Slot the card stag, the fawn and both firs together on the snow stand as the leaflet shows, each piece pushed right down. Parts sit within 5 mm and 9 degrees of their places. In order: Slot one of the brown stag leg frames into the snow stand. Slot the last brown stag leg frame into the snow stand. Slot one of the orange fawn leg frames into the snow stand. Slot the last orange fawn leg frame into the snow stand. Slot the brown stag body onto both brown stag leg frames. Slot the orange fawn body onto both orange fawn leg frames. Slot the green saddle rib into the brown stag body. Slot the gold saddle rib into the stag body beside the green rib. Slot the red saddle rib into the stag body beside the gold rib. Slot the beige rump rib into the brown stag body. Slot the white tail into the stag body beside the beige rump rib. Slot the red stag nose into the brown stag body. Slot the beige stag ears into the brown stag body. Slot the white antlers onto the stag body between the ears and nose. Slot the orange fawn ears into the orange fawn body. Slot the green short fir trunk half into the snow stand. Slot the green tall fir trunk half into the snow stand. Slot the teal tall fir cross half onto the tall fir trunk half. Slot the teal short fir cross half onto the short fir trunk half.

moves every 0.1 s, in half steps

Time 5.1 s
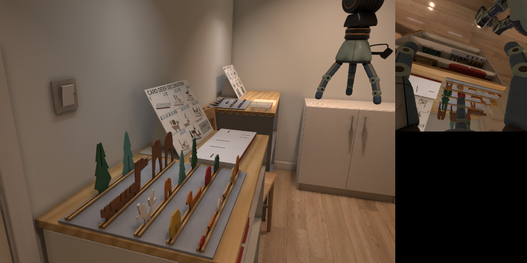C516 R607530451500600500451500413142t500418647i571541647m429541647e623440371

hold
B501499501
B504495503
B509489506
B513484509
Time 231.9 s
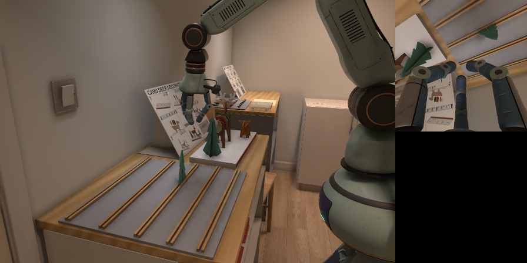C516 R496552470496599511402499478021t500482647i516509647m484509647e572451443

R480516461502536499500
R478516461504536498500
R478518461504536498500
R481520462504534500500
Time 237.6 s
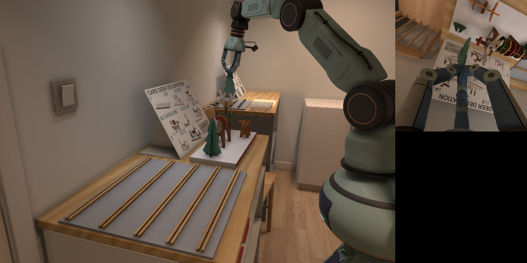C516 R537525578485599507453499412000t500492645i505505645m495505644e582474495

R512590532502480499500
R507582516502488499500
R502562505500494500500
R501538502
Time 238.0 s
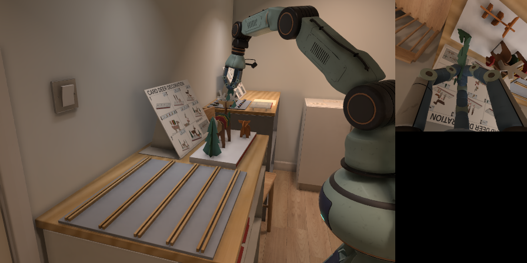C516 R539543583484599506463499407000t500492645i505505645m495505644e581479500

R500520500
hold
hold
hold
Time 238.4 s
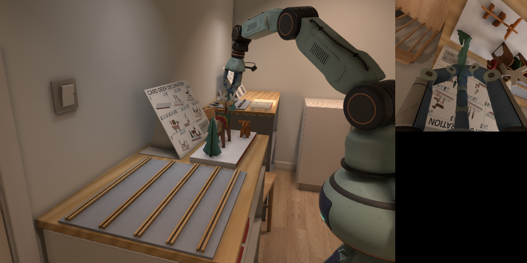C516 R539545583484599506463500407000t500492645i505505645m495505644e581479499

R500502500503498501500
R498504501503498503500
R498508501
R500514500
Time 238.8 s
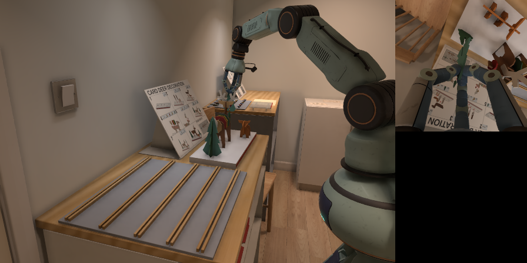C516 R538546583483598507464501407000t500492645i505505645m495505644e582478499

R500520500500498500500
R500526500
R500534500500500500500
R500540500
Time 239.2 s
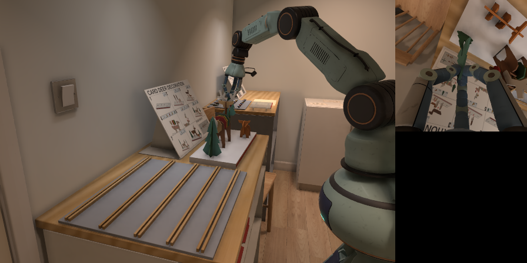C516 R538552583483598507465501406000t500492645i505505645m495505644e581479499

R500536500
R500526500
hold
hold
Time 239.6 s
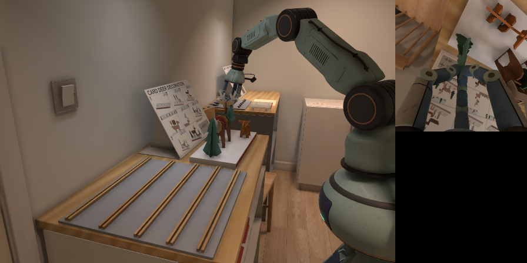C516 R538558583483598507465500406000t500492645i505505645m495505644e581480500

R500500500
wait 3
R498502501
R498508501
R500514500
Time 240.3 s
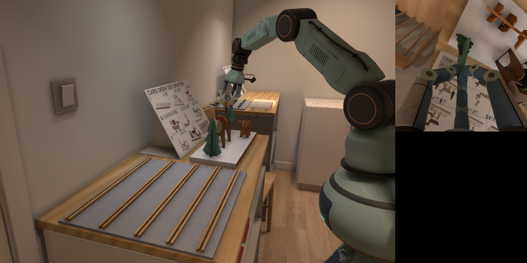C516 R538559583483598507465501406000t500492645i505505645m495505644e581480500

R500516500
R500518500
R500526500
R500532500
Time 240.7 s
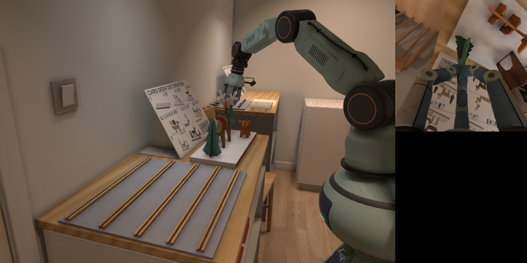C516 R538563583483598507465501406000t500492645i505505645m495505644e580481501

R500530500
R500524500
R500512500
R500504500
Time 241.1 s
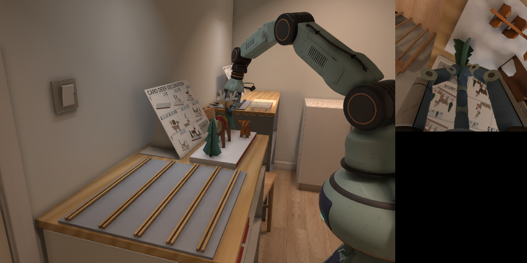C516 R538568583483598507465500406000t500492645i505505645m495505644e580483502

hold
hold
Rt500516491i481488486m518488486
Rt500501500i499500500m501500500
Rt500498500i502501500m498501500
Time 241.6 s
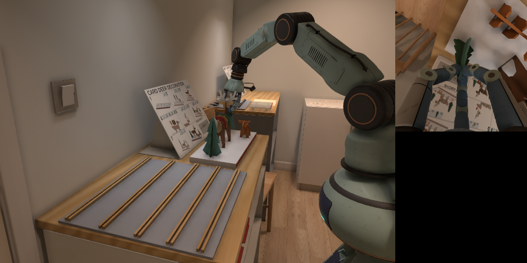C516 R538568583483598507465501406001t500491646i505506645m494506645e580483502

Rt500496500i503502500m497502500
Rt500494499i506502500m494502500
Rt500493500i507502501m494502501
Ri506501501m494501501
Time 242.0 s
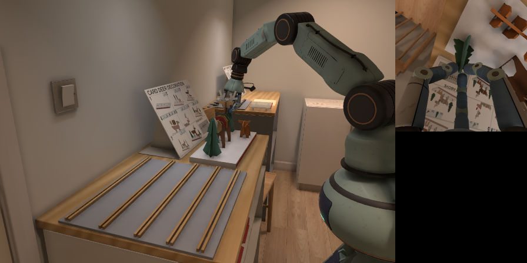C516 R538568583483598507465501406013t500484646i511508646m489508646e580483502

Rt500498501i504501501
hold
Rm498500500
Ri501500500
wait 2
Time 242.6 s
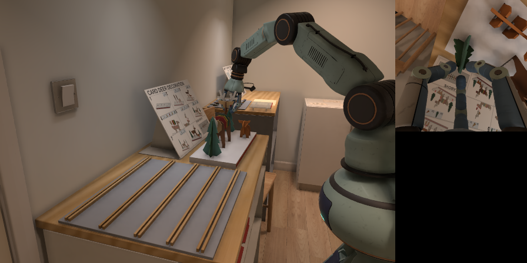C516 R538568583483598507465501406020t500482647i515509647m484509646e580483502

R502484499t500506500i496497500m504498501
R502470499
R502476499t500506500i496497500m504498500
Rt500506500i495497500m505497500
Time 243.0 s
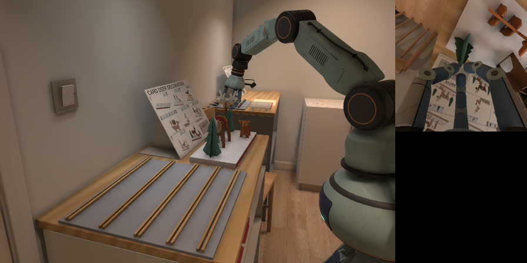C516 R539564583483598507465501406010t500489647i511506647m488507647e580481501

R498502501t500506500i495497500m505497500
Rt500506500i495497500m505497500
R500502500i495497500m506497500
R500502500t500505498i495497497m506497497
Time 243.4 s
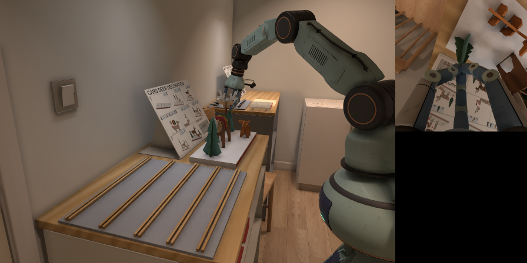C516 R538564583483598507465501406000t500493648i507504648m492504648e580481501

R500504500t500506497i494496496m507496496
R500504500i494496496m506496496
Ri494496497m506496497
hold
R500502500
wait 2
Ri494497497
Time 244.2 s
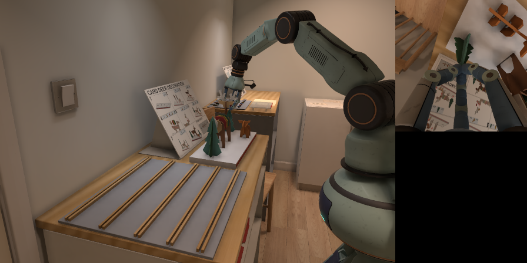C516 R538565583483598507465501406000t500494647i507504647m493504648e580482501

R500494500t500501499i498499498m502498498
R500480500t500485501i511506501m489506501
R503462497t500469500i526515500m474515500
R508446488t500467499i529517499m471517499
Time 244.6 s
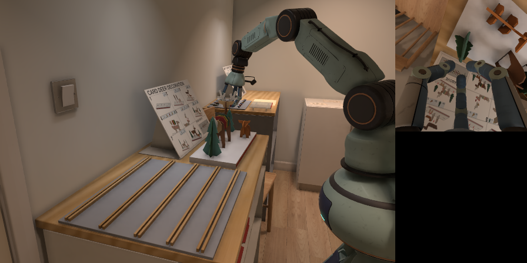C516 R539559582483598507465501406035t500473648i521513648m479512648e581480500

R514430476t500477498i522513499m478513499
R519418465i511506499m489506499
R525416454
R527414448t500499500
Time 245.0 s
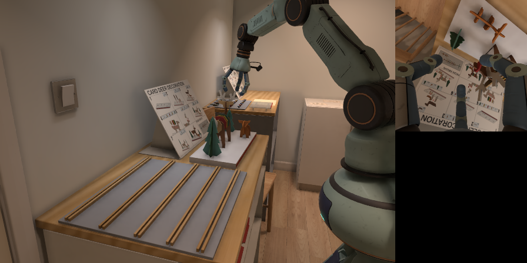C516 R544541574482598508464501407069t500457646i537522647m463521647e584468491

R529418448
R529428448
R526444451
R523462459
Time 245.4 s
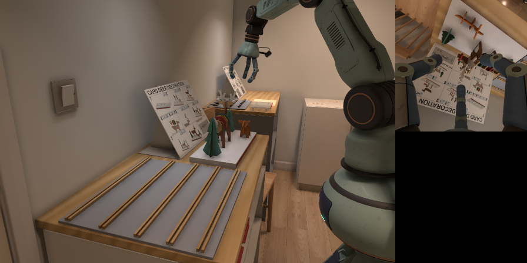C516 R550527563482598508464501407070t500457646i537522647m463521647e589457479

R517482470
R510504483
R505512491
hold
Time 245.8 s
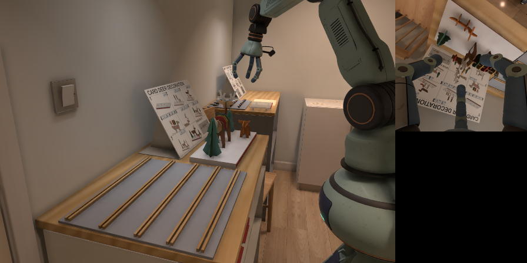C516 R552527559483598507465501406070t500457646i537522647m463521647e591454474

hold
hold
hold
hold
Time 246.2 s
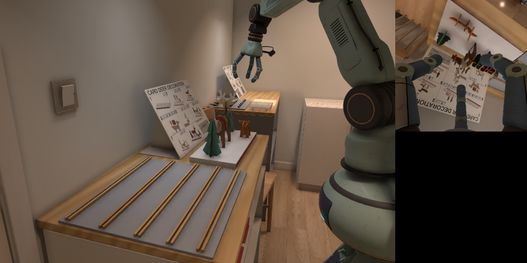C516 R552527559483598507465501406070t500457646i537522647m463521647e591454474

hold
hold
hold
hold
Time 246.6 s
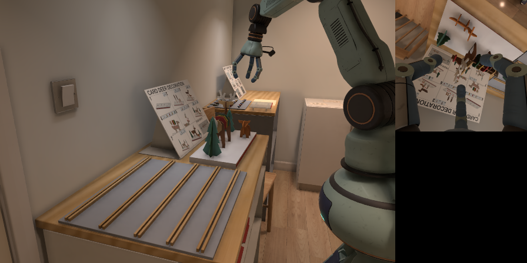C516 R552527559483598507465501406070t500457646i537522647m463521647e591454474

done
